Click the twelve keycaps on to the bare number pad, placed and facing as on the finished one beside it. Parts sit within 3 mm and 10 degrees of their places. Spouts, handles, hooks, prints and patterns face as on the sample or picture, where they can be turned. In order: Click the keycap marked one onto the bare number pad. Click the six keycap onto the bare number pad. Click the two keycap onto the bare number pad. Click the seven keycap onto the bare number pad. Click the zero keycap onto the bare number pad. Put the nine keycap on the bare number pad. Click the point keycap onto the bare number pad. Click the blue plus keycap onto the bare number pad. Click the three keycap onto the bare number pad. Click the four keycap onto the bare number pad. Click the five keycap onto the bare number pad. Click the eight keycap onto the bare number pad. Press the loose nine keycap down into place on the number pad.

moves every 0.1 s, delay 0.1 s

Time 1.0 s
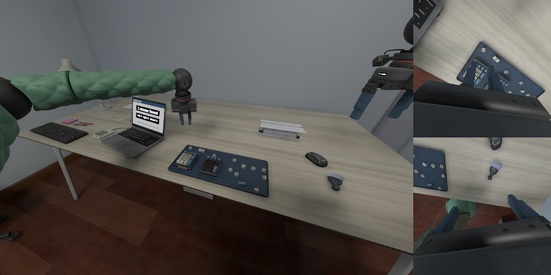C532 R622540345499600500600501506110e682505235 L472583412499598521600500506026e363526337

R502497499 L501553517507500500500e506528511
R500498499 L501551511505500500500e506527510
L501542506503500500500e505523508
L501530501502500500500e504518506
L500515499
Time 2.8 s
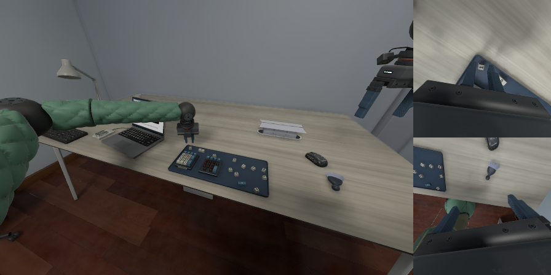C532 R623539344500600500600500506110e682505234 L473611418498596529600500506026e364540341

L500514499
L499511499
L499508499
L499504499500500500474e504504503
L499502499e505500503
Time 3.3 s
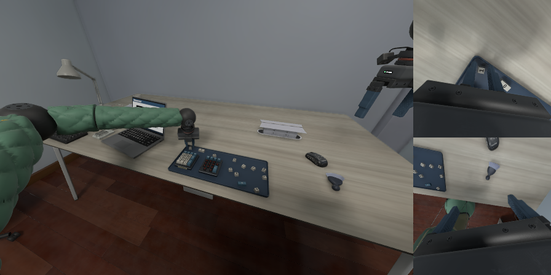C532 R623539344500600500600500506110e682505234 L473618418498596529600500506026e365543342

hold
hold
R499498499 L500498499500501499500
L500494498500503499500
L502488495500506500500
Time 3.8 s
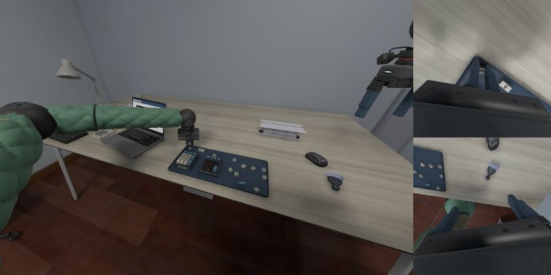C532 R623539344500600500600500506110e682504235 L473618418499596529600500505013e365543342

L508481486500518500500
L514476476500531500500
L518477468500541500500e490497493
L521482463500548500500e491499494
L523490459500553500500e493505496
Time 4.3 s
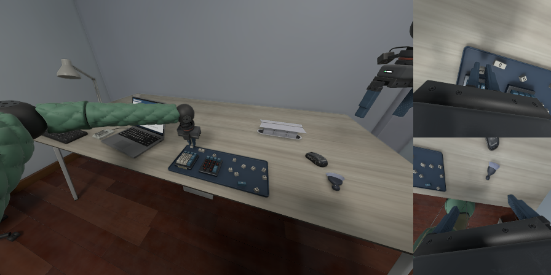C532 R623539344500600500600500506110e682504234 L479609409510596527593500464013e360540338

L522497459499552499500e496512499
L521500458499553499500e500515502
L520499458500553500500e504515505
L520500458500551500500e508516508
L518503461500546500500e512514510
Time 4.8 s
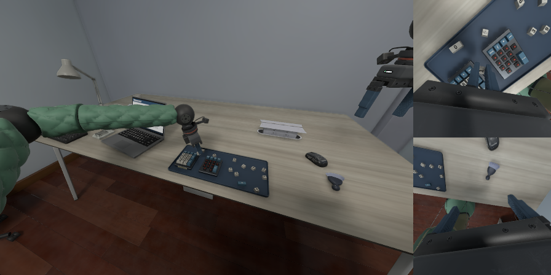C532 R623539345500600500600500506110e682504235 L491607388528596507523500403013e358544337

L513503470499536500500e511510509
L507503480499524500500
L503501490500512500500
hold
hold
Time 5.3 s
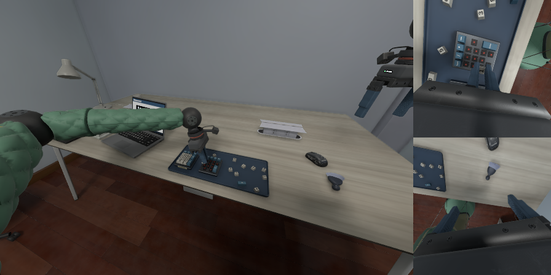C532 R623539345500600500600500506110e682504235 L497609374527596490467499406013e362548340

L499498500500500500500
hold
hold
L499503499
L500507499
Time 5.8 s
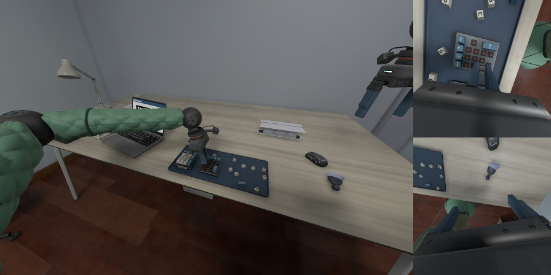C532 R623539345500600500600500506110e682504235 L497609374527596490467499406013e362548341

L500509499500499499500
L499507499
L499506499
L499505499
L499508499
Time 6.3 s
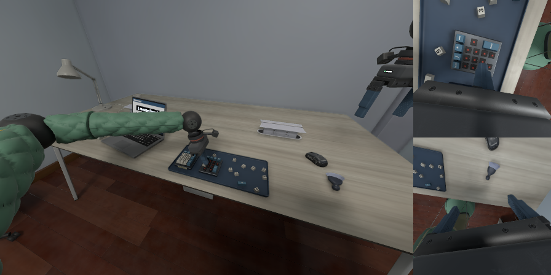C532 R623539345500600500600500506110e682504235 L497612375528595490467500405000e362551341

L499508499
L499499500500500500500
hold
hold
hold
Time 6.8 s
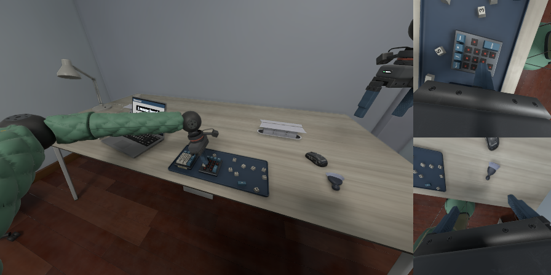C532 R623539345500600500600500506110e682504235 L497612375528595490467500405000e362551341

hold
hold
L499501498
L499505498500501500500
L499510498
L499515498
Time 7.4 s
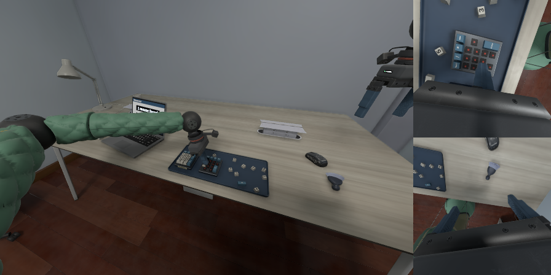C531 R623539345500600500600500506110e682504235 L497613375528595490467500406000e362551341

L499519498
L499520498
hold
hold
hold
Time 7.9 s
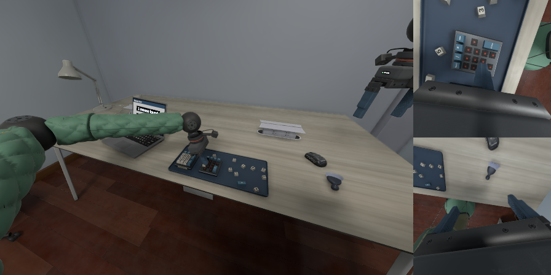C531 R623540345500600500600500506110e682504236 L497613376529595491467501406000e361553342

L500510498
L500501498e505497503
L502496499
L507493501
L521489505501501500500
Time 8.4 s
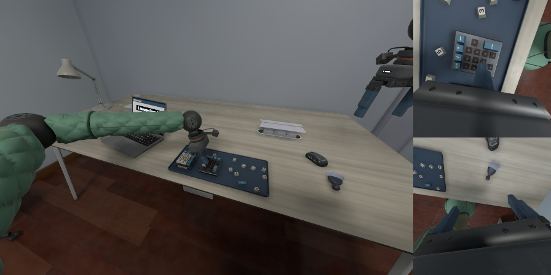C532 R623539345500600500600500506110e682504235 L498612375528595490467499406000e362550341

L536487510501502500526
L549491515500502500500e550497527
L555497518500502500500e558498528
L556502518501503500500e560504526
L552505516e557509522
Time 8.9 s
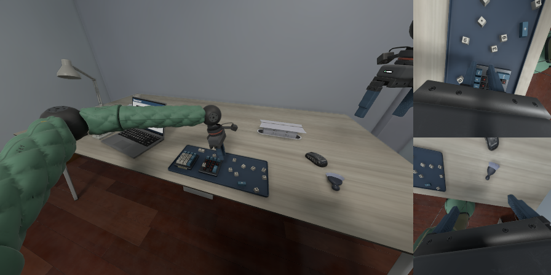C532 R623539345500600500600500506110e682504235 L520609383527596489463500407026e381549351

L539505512501502500500e543509515
L525503508e532507510
L512502504e517505505
L504499501e510504503
Le503504501
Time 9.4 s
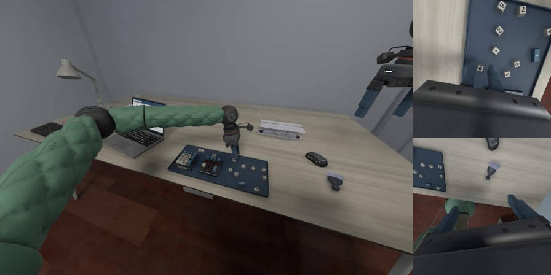C532 R622539344500600500600500506110e681504234 L536612388527596489461500408026e400551358

hold
hold
hold
L499504500499502500500
L499509500499503500500
L499513500500503499500
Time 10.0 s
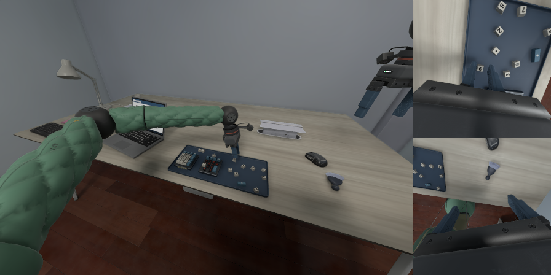C532 R622539344500600500600500506110e681504234 L536612388527596488460500408026e400552358

L498513499500502499500
L498509499500501500500e504505501
L499504499500500500474e507503502
L500501500e504502501
Le503504501
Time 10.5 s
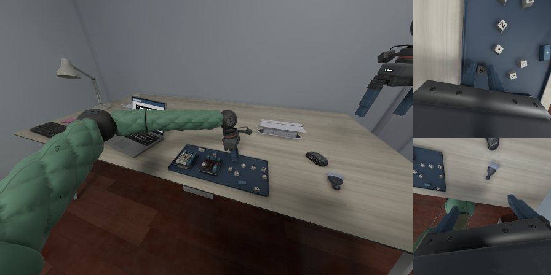C532 R622539344500600500600500506110e681504234 L536617388527595487457499410026e400554358

L499499499
L499498499
L498494499500499500500
L496488498500495500500
L491480496501484500500
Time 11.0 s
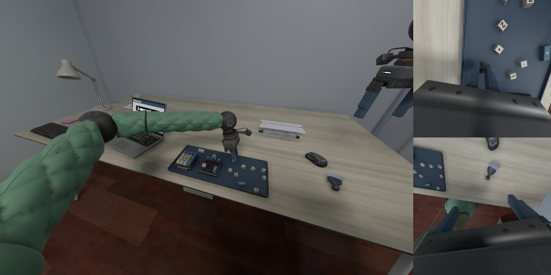C532 R622540344500600500600500506110e682504234 L535618388527595487458499409013e400555358

L484476494501473500500e483481494
L478477492500465500500e477477491
L475482491499459500500e474477489
L473490491500456500500e477478489
L472496491500455500500e481481490
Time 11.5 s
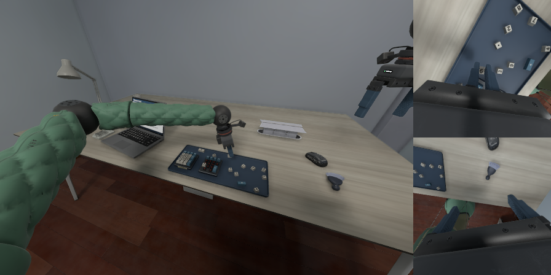C532 R622539344500600500600500506110e682504234 L527608385530595502508500400013e389543354

L472499491500455500500e484483491
L471499491500455500500e487485492
L472501491499457500500e493490495
L473502491499460500500e494492496
L479503492500469500500
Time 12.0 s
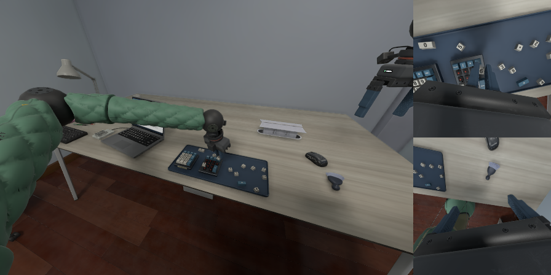C532 R622539344500600500600500506110e682504235 L511608381517595524582500443013e378533348

L486502495500479500500
L493500497500489500500
hold
L499499499
hold
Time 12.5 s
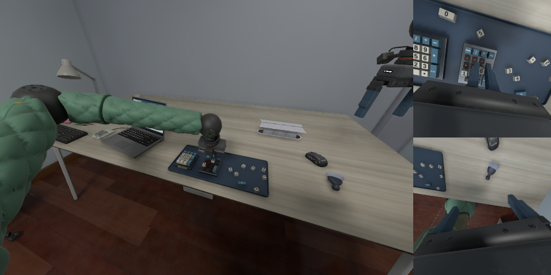C532 R622539345500600500600500506110e682504235 L506609379510595528594500467013e378532347

L499500499
L499503499
L498507499
L499508499
L499507499
L499505499
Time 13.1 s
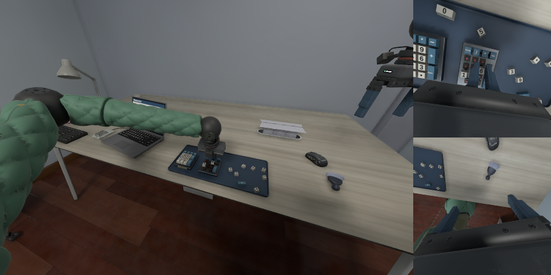C532 R622539345500600500600500506110e682504235 L506612379510595528594500467013e378534347

L499505499
L499507499
L499509498
L499513499
L499516499
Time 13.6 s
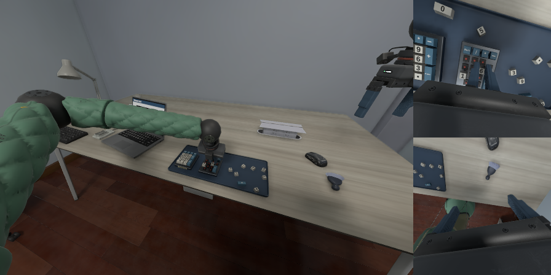C531 R622539345500600500600500506110e682504235 L506614379510595529594500467013e378536348

L499517499
Le506509504
L499517499498500501500
hold
hold
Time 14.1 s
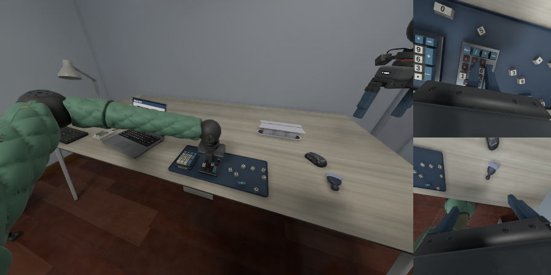C531 R623540345500600500600500506110e682504236 L506614380510595529594500467013e378536349

L499510499
L499504499
L499501499
L499499499500500500510
L499499499500500500509
hold
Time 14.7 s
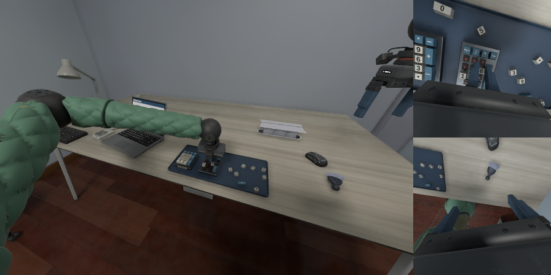C532 R622539345500600500600500506110e682504235 L506614379510596528594500467013e378535348

hold
L500498498
L502495498500499500500
L506491499500496500500
L518488499501489500500e526492510
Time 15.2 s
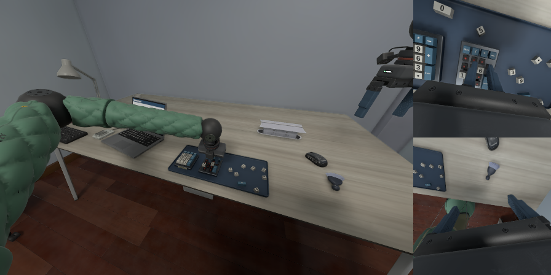C532 R622539344500600500600500506110e682504235 L506613379509596527595500468022e378535348

L532487497501481500504e544489516
L544490496500474500500e559491520
L550494496500470500500e569497521
L553497495500467500500e573500519
L552499495500467500500e573502515
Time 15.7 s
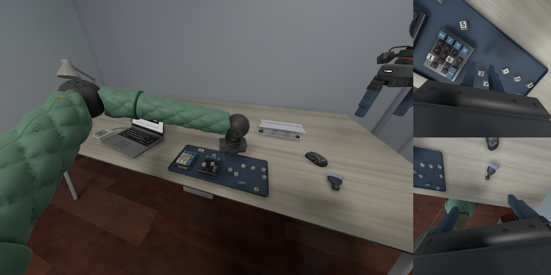C532 R622539345500600500600500506110e681504235 L527608378497596529600500510026e401530356

L550502495501469500500e570506511
L547504494501471499500e566508507
L536505495501478499500
L523503497500486500500
L511501498500492500500
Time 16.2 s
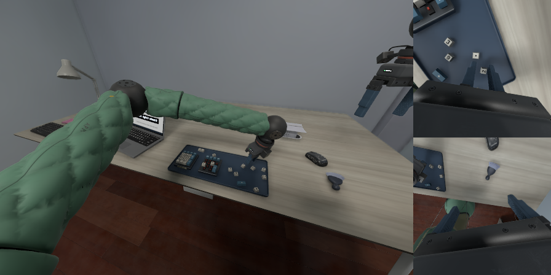C532 R622539344500600500600500506110e680503235 L550610375483596524583500556026e434531360

hold
hold
hold
L499504500500502499500
L499510500500504499500
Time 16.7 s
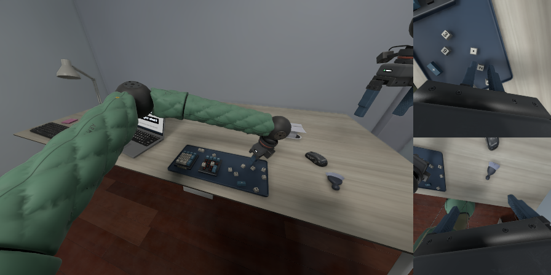C532 R622539344500600500600500506110e681503235 L552611375482596523580500560026e438532360

L498513500500504500500
L499513500500503500500
L499509499
L499505499500501500474
hold
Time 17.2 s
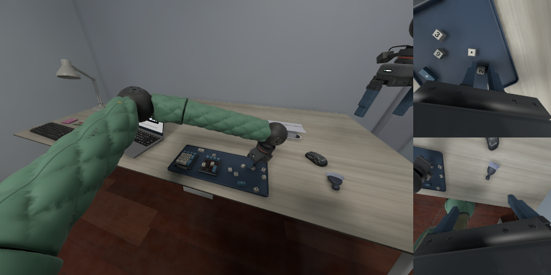C532 R622539344500600500600500506110e681504234 L552618376484596524583500556026e437536361

hold
hold
L499498499
L498493499501502499500
L495488499501506499500
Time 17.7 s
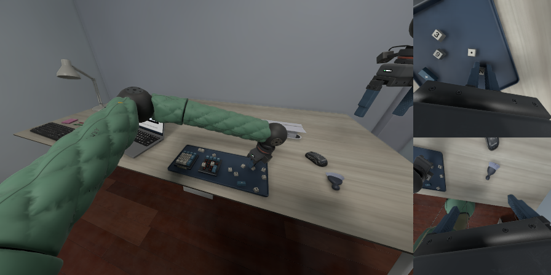C532 R622539344500600500600500506110e681504235 L552618376484596524583500555014e437536361

L488480500500517500500e484489498
L480476500500528500500e470487497
L472477500500538500500e455491496
L468484500500544500500e448500495
L467491500500548500500e444506493
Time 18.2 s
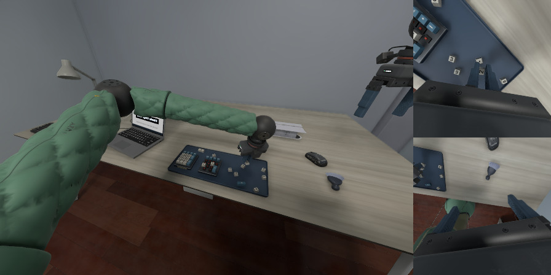C532 R622539344500600500600500506110e681504235 L542609376497596529599499512014e423530360

L467496498499549500500e444510491
L468498497499547500500e447512489
L468498497500545500500e451515488
L468499497500544500500e454516487
L468499497500545500500
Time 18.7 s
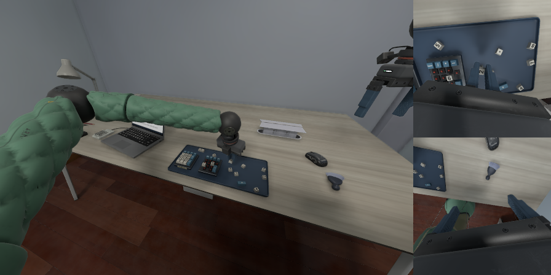C532 R622539344500600500600500506110e681504235 L526607375520596521573499432014e393533354

L468499496500544500500
L468499496500543500500
L468500496500543500500e471517488
L467502496500544500500
L471503496501538500500
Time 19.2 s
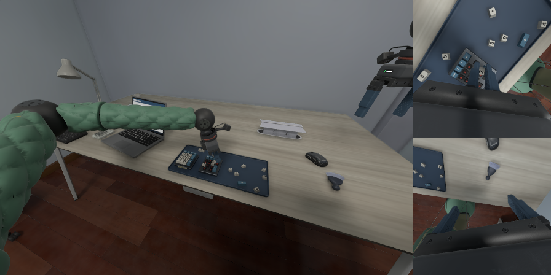C532 R622539344500600500600500506110e682504235 L509607374529596500502499400014e372542346

L479503497500527500500
L487502498500517500500
hold
hold
hold
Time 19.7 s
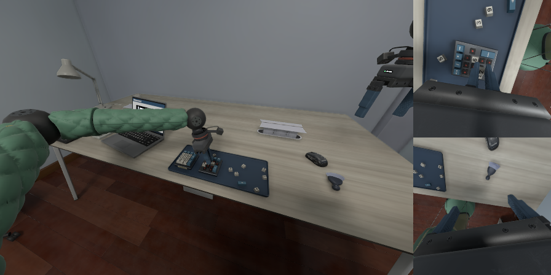C532 R623539344500600500600500506110e682504235 L501609373528595489467499406014e365548343

hold
L499503499501500500500
L499507499e503502502
L499507499
L499505499
L499505499
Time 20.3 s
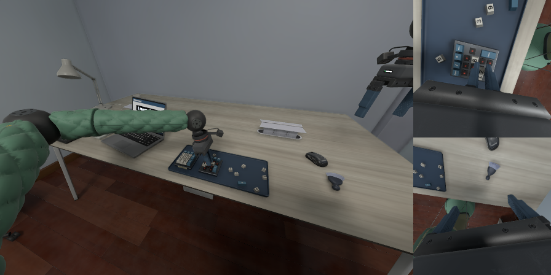C532 R623539345500600500600500506110e682504235 L501611373528596490467500406014e365548343

L499505499
L499507499
L499509499
L499512499
L499515499
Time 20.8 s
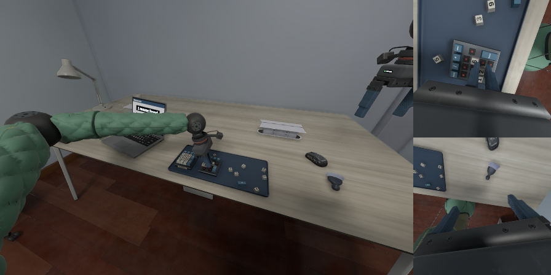C531 R623539345500600500600500506110e682504235 L501614373528596491467501406014e365550343

L499516499
hold
hold
hold
L499509498
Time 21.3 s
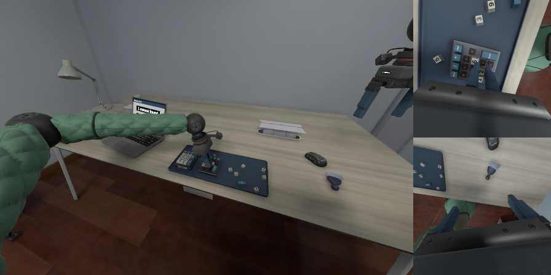C531 R623539345500600500600500506110e682504236 L501614374529595491467501406013e365551344

L499503498
L500500498
L500498498500500502510
L500498498500500501509
hold
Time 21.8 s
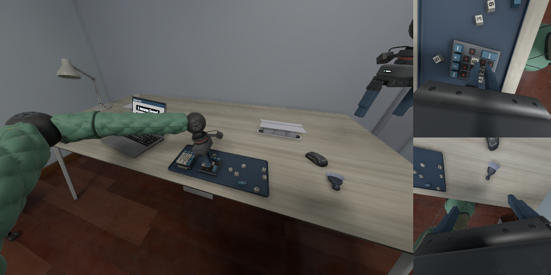C532 R623539345500600500600500506110e682504235 L501613373528596490467500406023e365550343

L499499499
hold
L502496499
L507492498500499500500e509493505
L520488494500497500500e520492511
L534487491500496500504e532493517
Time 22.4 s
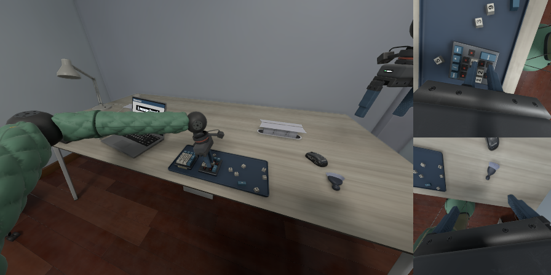C532 R623539344500600500600500506110e682504235 L504611372528596491468500405022e369547344

L547490488500495500500e541493521
L554495487500493500500e550496523
L559497486500492500500e555497523
L558498486501492500500e554496520
L557498486501493499500e557498518
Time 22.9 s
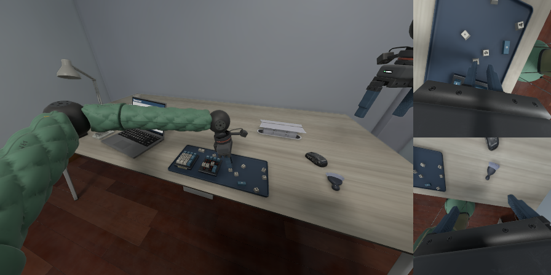C532 R622539345500600500600500506110e682504235 L528609367528596493478499402022e388544353

L556499486500493499500e556498515
L555502486500493499500
L551505487501493500500
L539503491501495500500
L526504493500497499500
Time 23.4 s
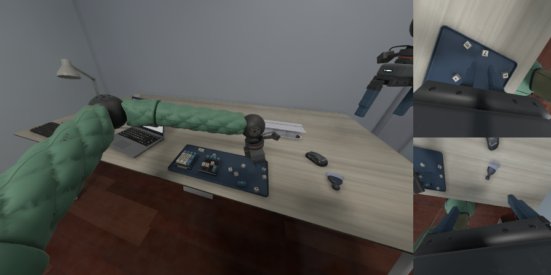C532 R622539344500600500600500506110e681504235 L559610360528596498492500400026e420542361

L511502496500498499500
hold
hold
hold
L500504500500502500500
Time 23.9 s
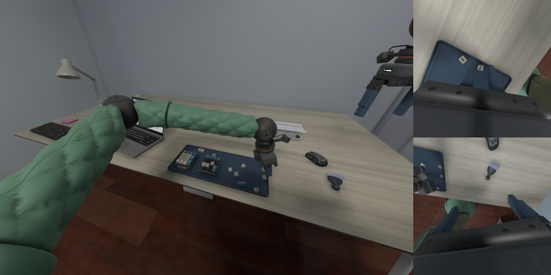C532 R622539344500600500600500506110e681504235 L564611359529596498494500400026e423543362

L500509500500503500500e504507501
L499512499500503499500
L499512499500502499500
L499509499
L499506499500501500474
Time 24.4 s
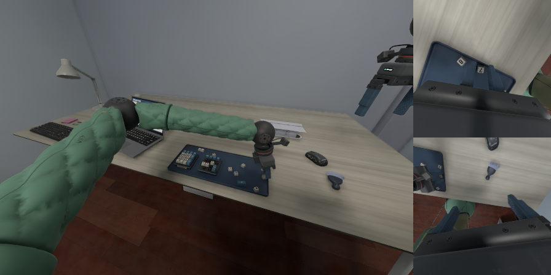C532 R622538344500600500600500506110e681503235 L564615359529596497490500400026e423545362

hold
hold
hold
L499498500
L497493500500502500500
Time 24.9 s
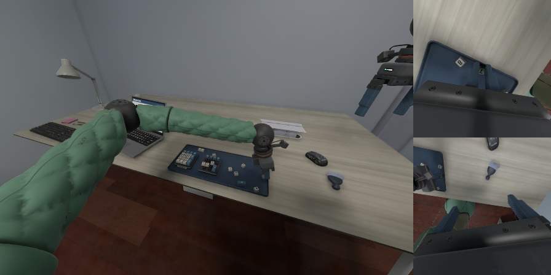C532 R622538344500600500600500506110e681503235 L564617359529596497489500401014e423546362

L492487501500506500500
L478480506500517500500
L463477511500528500500e471504497
L451479515500536500500e464506495
L445483517500542500500e465510494
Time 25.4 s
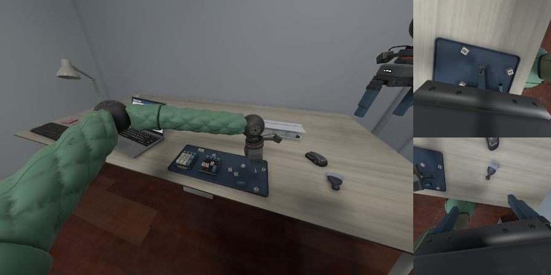C532 R622540344500600500600500506110e681504235 L550610363526596487454500411014e410547360

L442491517500545500500e469517494
L441494518500546500500e470513493
L438498520500547501500e473512493
L436499521500548501500e476508493
L438499520500547500500e478504493
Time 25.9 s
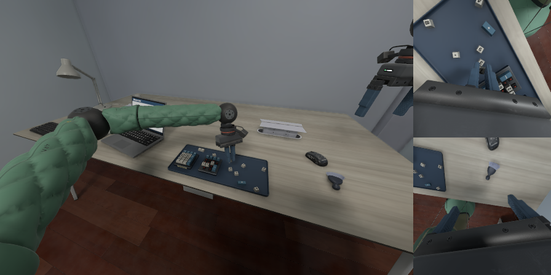C532 R622539344500600500600500506110e681504234 L519607374508595471403500476014e393552356

L440503520500545500500e480504493
L450503518501538501500e487502495
L465503512501527501500e492503497
L482501506501514501500e497502499
L493499502500505500500
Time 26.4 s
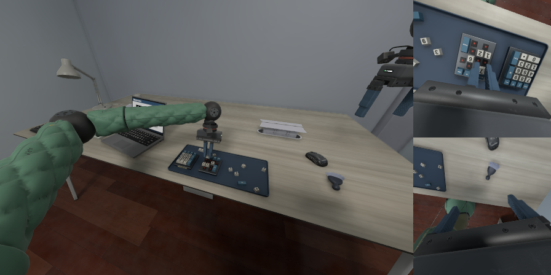C532 R622539344500600500600500506110e682505234 L497609382491596472405500532014e385553352

hold
hold
L500504500501501500500
L500508501
L500509500
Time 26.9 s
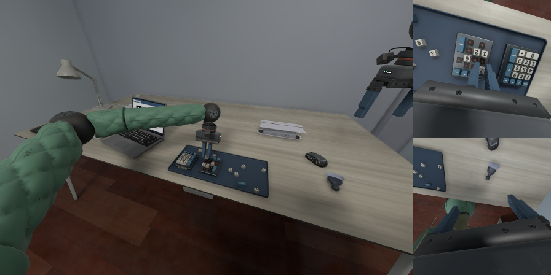C532 R622540344500600500600500506110e682505235 L497610382490596473406500534013e384553352

L499507500500501500500
L499506499
L499505499
L499506499
L499509499
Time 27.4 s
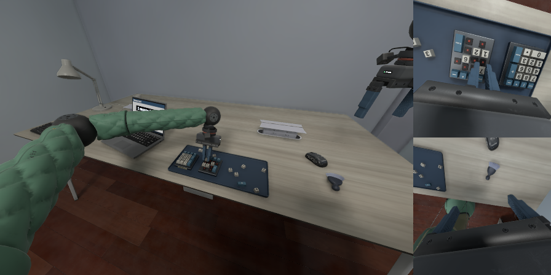C532 R622540344500600500600500506110e682505234 L497614383490596473406500535013e384556353

L499513499
L499516499
L499517499
hold
hold
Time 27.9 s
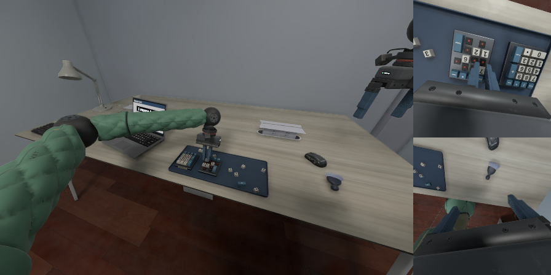C531 R622540345500600500600500506110e682505236 L497615384489596473407500535013e385557354

hold
L499510499e501503501
L499503499
L499501499
L499499499501499500510
